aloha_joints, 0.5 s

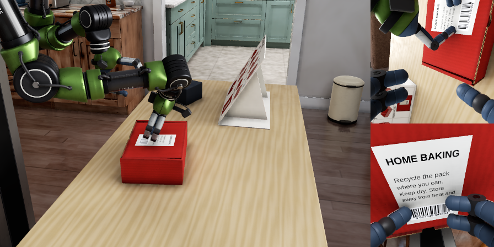R joints -19 10 84 39 -97 122, 419 -28 89, -37 -10 -92, -1 -99 11, 37, tips 0 -32 134, 12 22 131, -12 23 131. L joints -37 -23 136 0 -107 35, 358 77 209, 70 -6 -72, -72 -2 -70, 54, tips 0 36 134, 12 -35 135, -12 -35 135. Torso joints 719. Base. Camera 573 -1067 600, -4 91 -41, 100 5 0
[-0.642, -0.406, 2.369, 0.004, -1.871, 0.613, 0.43, 0.000, 0.036, 0.134, 0.012, -0.035, 0.135, -0.012, -0.035, 0.135, -0.327, 0.170, 1.466, 0.678, -1.699, 2.136, 0.30, 0.000, -0.032, 0.134, 0.012, 0.022, 0.131, -0.012, 0.023, 0.131, 0.719, 0.000, 0.000, 0.000]

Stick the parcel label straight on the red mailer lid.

[-0.643, -0.402, 2.367, 0.000, -1.874, 0.615, 0.43, 0.000, 0.036, 0.134, 0.012, -0.035, 0.135, -0.012, -0.036, 0.135, -0.330, 0.168, 1.429, 0.669, -1.678, 2.119, 0.23, 0.000, -0.024, 0.131, 0.012, 0.022, 0.131, -0.012, 0.023, 0.131, 0.719, 0.000, 0.000, 0.000]
